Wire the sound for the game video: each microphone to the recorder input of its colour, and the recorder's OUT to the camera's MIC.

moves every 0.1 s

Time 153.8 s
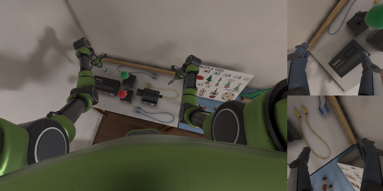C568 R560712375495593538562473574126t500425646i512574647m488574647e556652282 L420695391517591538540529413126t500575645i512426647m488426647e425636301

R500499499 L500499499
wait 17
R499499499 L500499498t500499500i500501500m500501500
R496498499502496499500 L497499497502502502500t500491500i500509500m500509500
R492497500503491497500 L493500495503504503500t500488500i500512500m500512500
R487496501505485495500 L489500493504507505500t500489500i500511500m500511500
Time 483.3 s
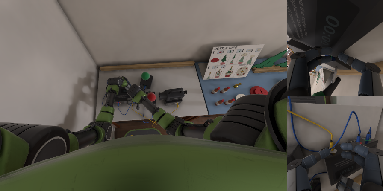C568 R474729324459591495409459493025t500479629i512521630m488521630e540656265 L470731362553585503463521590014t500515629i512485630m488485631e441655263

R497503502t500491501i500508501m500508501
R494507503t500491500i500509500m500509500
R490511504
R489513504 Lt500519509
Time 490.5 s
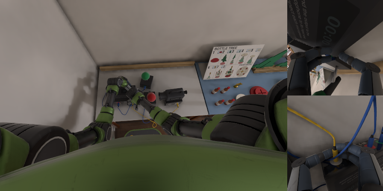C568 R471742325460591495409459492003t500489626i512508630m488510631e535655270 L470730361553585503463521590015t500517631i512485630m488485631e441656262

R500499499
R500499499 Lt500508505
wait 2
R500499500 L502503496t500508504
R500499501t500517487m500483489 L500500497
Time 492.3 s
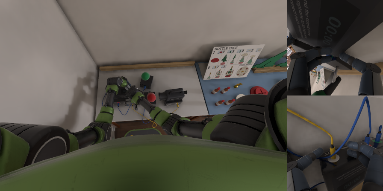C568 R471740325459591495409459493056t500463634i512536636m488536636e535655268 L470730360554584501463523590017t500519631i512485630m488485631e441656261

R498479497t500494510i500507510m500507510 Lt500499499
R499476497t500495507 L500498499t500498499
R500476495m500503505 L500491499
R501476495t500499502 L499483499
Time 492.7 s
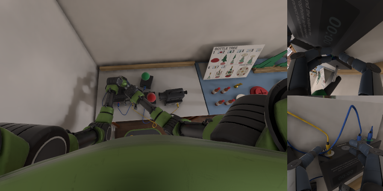C568 R470732324459591495409459493070t500456643i512543645m488543645e537655266 L469728360554584500463523590015t500517630i512485630m488485631e441656260

R501475495 L498478499t500499500
R502471498501499500500 L497477499
R506464506504496499500 L494478499501500501500
R512457516507492499500t500496501i500504501m500504501 L490479500503500502500t500504500i500496500m500496500
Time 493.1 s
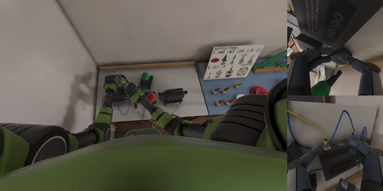C568 R471722324460592496409460490070t500456644i512543645m488543645e539656264 L468721360553585501463522590015t500516630i512485630m488485631e441656259

R519450526510489499500t500495501i500505501m500505501 L487480500504500503500t500513500i500487500m500487500
R525446531512488499500 L485480500504500504500t500520505i500480506m500480505
R532445532513489499500 L485481499504500503500t500525516i500479515m500479515
R538447529513491499500 L485481498t500519514i500479514m500479514
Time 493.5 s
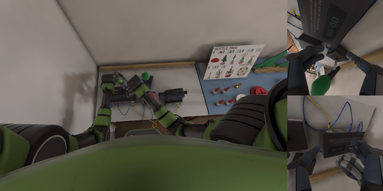C568 R479705334461592503411463473079t500451645i512548646m488548646e542656263 L463715360550586505462517591061t500540641i512463641m488462641e440656256

R544449526513493500500 L485481498
R548451523512494501500 L485481498t500506502i500493503m500493503
R550452521512494501500 L486481497499500500500t500503501
R551453519512495501500 L487482497497500499500
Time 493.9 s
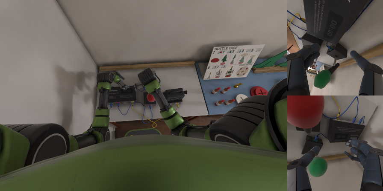C568 R495688343459590512414466462079t500451645i512548646m488548646e546657259 L458709360550586505462516591080t500549645i512452646m488452647e440656254

R551454518512495501500 L487482497496500498500
R549456516512496502500 L487483497496500497500
R542462514510497501500 L489485497497500497500
R533471510508498500500 L492488497497500497500
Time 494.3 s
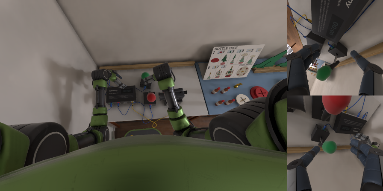C568 R510675348457587521417470454079t500451645i512548646m488548646e549657256 L454704359553585502463521590080t500549646i512452646m488452647e439656256

R520482506 L495492498
R510491502503499500500
L499498499
hold
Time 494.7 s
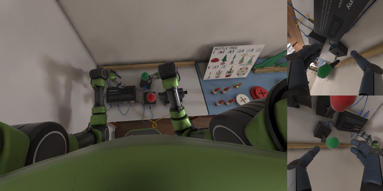C568 R513672349456587524417471452079t500451645i512548646m488548646e549657255 L453702359554584500463523590080t500549646i512452646m488452647e439656257

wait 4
R500499498
R500499497
hold
hold
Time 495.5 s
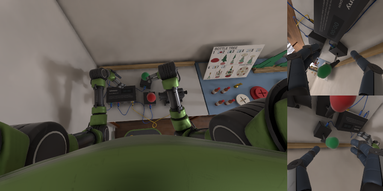C568 R513671349456587524417471452079t500451645i512548646m488548646e549657255 L453702359554584500463523590080t500549646i512452646m488452647e438656257

hold
hold
hold
hold
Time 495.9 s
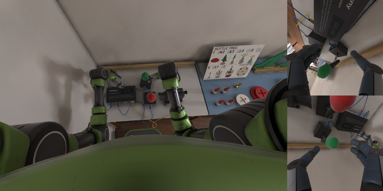C568 R513671349456587524417471452079t500451645i512548646m488548646e550657255 L453702359554584500463523590080t500549646i512452646m488452647e438656257

hold
hold
hold
hold
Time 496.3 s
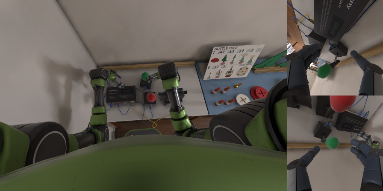C568 R513671349456587524417471452079t500451645i512548646m488548646e550657255 L453702359554584500463523590080t500549646i512452646m488452647e438656257

done
